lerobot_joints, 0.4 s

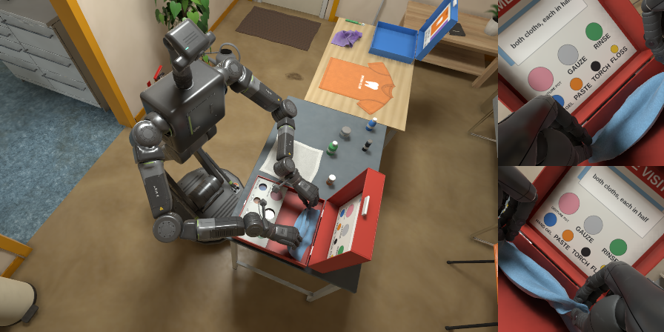R joints 56 32 -69 83 -148 31 -148, 619 -77 832, 33 19 -93, 80 47 38, 0, tips 16 41 122, 20 56 125, 4 56 125, -13 52 122, -28 54 109. L joints 51 27 -69 92 -1 -64 73, 595 97 823, 37 1 -93, -93 -2 -37, 0, tips 14 -38 125, 21 -50 126, 4 -48 126, -13 -47 121, -28 -49 110. Torso joints 292. Base. Camera 657 -475 1949, -30 43 -85, 78 62 3
{"right_j1.pos": 55.5, "right_j2.pos": 32.0, "right_j3.pos": -68.6, "right_j4.pos": 83.0, "right_j5.pos": -147.7, "right_j6.pos": 30.9, "right_j7.pos": -147.7, "right_grip.pos": 0, "right_thumb_x.pos": 15.7, "right_thumb_y.pos": 41.5, "right_thumb_z.pos": 122.3, "right_index_x.pos": 20.5, "right_index_y.pos": 56.0, "right_index_z.pos": 124.7, "right_middle_x.pos": 4.1, "right_middle_y.pos": 55.9, "right_middle_z.pos": 124.6, "right_ring_x.pos": -12.7, "right_ring_y.pos": 52.2, "right_ring_z.pos": 121.9, "right_little_x.pos": -27.6, "right_little_y.pos": 54.3, "right_little_z.pos": 109.3, "left_j1.pos": 50.6, "left_j2.pos": 27.3, "left_j3.pos": -69.2, "left_j4.pos": 92.4, "left_j5.pos": -1.0, "left_j6.pos": -64.1, "left_j7.pos": 72.6, "left_grip.pos": 0, "left_thumb_x.pos": 14.4, "left_thumb_y.pos": -38.1, "left_thumb_z.pos": 125.1, "left_index_x.pos": 21.0, "left_index_y.pos": -50.5, "left_index_z.pos": 125.7, "left_middle_x.pos": 4.4, "left_middle_y.pos": -48.1, "left_middle_z.pos": 125.7, "left_ring_x.pos": -12.7, "left_ring_y.pos": -47.3, "left_ring_z.pos": 121.4, "left_little_x.pos": -27.7, "left_little_y.pos": -48.7, "left_little_z.pos": 109.6, "t1.pos": 291.8, "forward.pos": 0.0, "left.pos": 0.0, "turn_left.pos": 0.0}

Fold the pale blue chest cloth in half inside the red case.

{"right_j1.pos": 45.3, "right_j2.pos": 34.5, "right_j3.pos": -62.6, "right_j4.pos": 88.1, "right_j5.pos": -160.4, "right_j6.pos": 25.8, "right_j7.pos": -142.5, "right_grip.pos": 0, "right_thumb_x.pos": 15.9, "right_thumb_y.pos": 45.2, "right_thumb_z.pos": 121.1, "right_index_x.pos": 20.3, "right_index_y.pos": 52.9, "right_index_z.pos": 123.7, "right_middle_x.pos": 4.2, "right_middle_y.pos": 55.8, "right_middle_z.pos": 124.4, "right_ring_x.pos": -12.7, "right_ring_y.pos": 52.1, "right_ring_z.pos": 121.9, "right_little_x.pos": -27.5, "right_little_y.pos": 54.3, "right_little_z.pos": 109.3, "left_j1.pos": 45.6, "left_j2.pos": 27.5, "left_j3.pos": -70.2, "left_j4.pos": 95.4, "left_j5.pos": -11.7, "left_j6.pos": -64.9, "left_j7.pos": 78.2, "left_grip.pos": 1, "left_thumb_x.pos": 15.8, "left_thumb_y.pos": -51.5, "left_thumb_z.pos": 120.8, "left_index_x.pos": 20.1, "left_index_y.pos": -42.3, "left_index_z.pos": 122.6, "left_middle_x.pos": 4.7, "left_middle_y.pos": -43.7, "left_middle_z.pos": 123.4, "left_ring_x.pos": -12.7, "left_ring_y.pos": -47.2, "left_ring_z.pos": 121.4, "left_little_x.pos": -27.6, "left_little_y.pos": -48.7, "left_little_z.pos": 109.6, "t1.pos": 291.9, "forward.pos": -0.1, "left.pos": 0.0, "turn_left.pos": 0.0}
